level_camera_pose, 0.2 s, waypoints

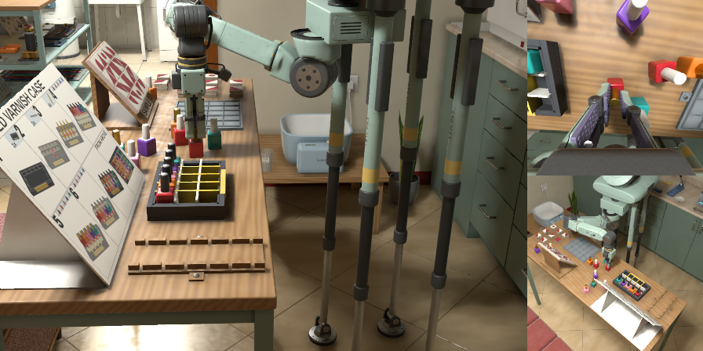R -154 495 1400, 1 100 0, -12 0 99, 15. Base. Camera 562, 0 40 92, 100 -1 0
R462624600501600500488500599015 B500500500

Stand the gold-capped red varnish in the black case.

R462622600501600500488500599007
